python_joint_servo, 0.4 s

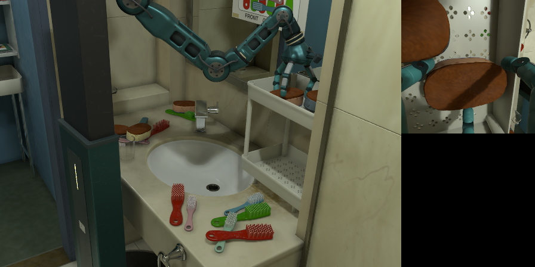R joints 42 45 93 -9 -105 167, 424 -377 381, -25 -9 -96, -77 62 14, 103, tips 0 -60 153, 51 30 153, -51 30 153. Torso joints 823. Base. Camera -634 -1218 855, 57 70 -43, 78 -62 3
arm.servo_j([0.731, 0.785, 1.630, -0.154, -1.831, 2.908])
arm.gripper.move(0.103)
arm.move_thumb(0.000, -0.060, 0.153)
arm.move_index(0.051, 0.030, 0.153)
arm.move_middle(-0.051, 0.030, 0.153)
torso.move(0.823)
base.move(0.000, 0.000, 0.000)

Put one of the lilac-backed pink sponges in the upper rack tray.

arm.servo_j([0.731, 0.866, 1.640, -0.160, -1.922, 2.894])
arm.move_thumb(0.000, -0.061, 0.152)
arm.move_middle(-0.051, 0.029, 0.153)
